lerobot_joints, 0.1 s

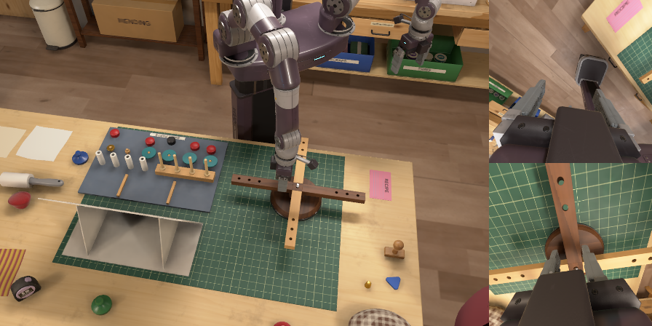R joints 0 42 42 85 1 12 123, 416 -188 101, -1 0 -100, -83 56 1, 45. L joints 35 7 20 127 0 26 -35, 286 346 313, 0 0 -100, 0 -100 0, 94. Torso joints 943. Base. Camera 1168 -665 1311, -57 25 -78, 42 91 -1
{"right_j1.pos": 0.1, "right_j2.pos": 41.8, "right_j3.pos": 42.1, "right_j4.pos": 84.8, "right_j5.pos": 0.7, "right_j6.pos": 11.6, "right_j7.pos": 122.9, "right_grip.pos": 47, "left_j1.pos": 34.8, "left_j2.pos": 7.0, "left_j3.pos": 20.5, "left_j4.pos": 126.6, "left_j5.pos": -0.1, "left_j6.pos": 26.0, "left_j7.pos": -34.8, "left_grip.pos": 100, "t1.pos": 942.5, "forward.pos": 0.0, "left.pos": 0.0, "turn_left.pos": 0.0}

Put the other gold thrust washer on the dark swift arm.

{"right_j1.pos": 6.2, "right_j2.pos": 37.9, "right_j3.pos": 42.9, "right_j4.pos": 88.3, "right_j5.pos": 0.4, "right_j6.pos": 11.1, "right_j7.pos": 112.6, "right_grip.pos": 47, "left_j1.pos": 34.8, "left_j2.pos": 6.9, "left_j3.pos": 20.5, "left_j4.pos": 126.7, "left_j5.pos": -0.1, "left_j6.pos": 25.9, "left_j7.pos": -34.7, "left_grip.pos": 100, "t1.pos": 942.4, "forward.pos": 0.2, "left.pos": 0.2, "turn_left.pos": 0.0}
